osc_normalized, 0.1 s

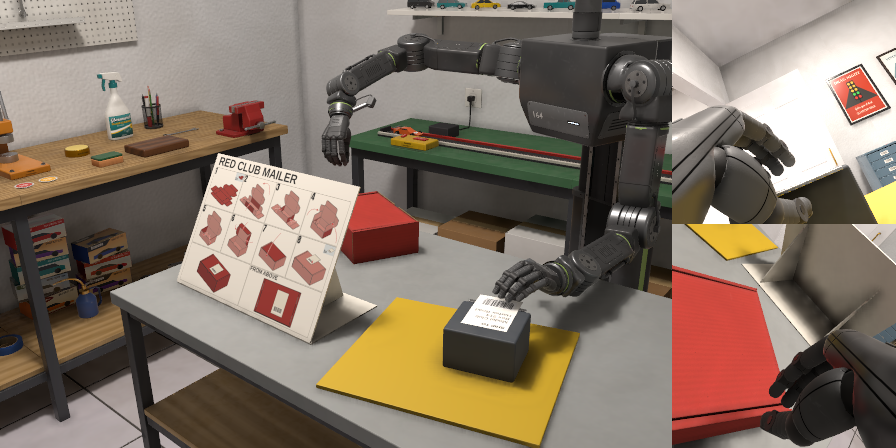R 537 -325 172, -8 10 -99, 76 65 1, 12, tips 13 27 105, 18 52 105, 3 52 105, -10 53 102, -23 54 92. L 601 362 88, 90 1 -43, -41 -28 -87, 28, tips 13 -19 104, 17 -59 105, 4 -60 105, -10 -60 102, -23 -62 92. Base. Camera 1342 1177 645, -43 -83 -36, -88 47 -4

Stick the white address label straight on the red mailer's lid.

[0.000, 0.000, 0.000, 0.000, 0.000, 0.000, 0.70, 0.000, 0.000, 0.000, 0.000, 0.000, 0.000, 0.000, 0.000, 0.000, 0.000, 0.000, 0.000, 0.000, 0.000, 0.000, 0.003, 0.002, 0.002, 0.000, 0.000, 0.000, 0.29, 0.000, 0.000, 0.000, 0.000, 0.000, 0.000, 0.000, 0.000, 0.000, 0.000, 0.000, 0.000, 0.000, 0.000, 0.000, 0.000, 0.000, 0.000]
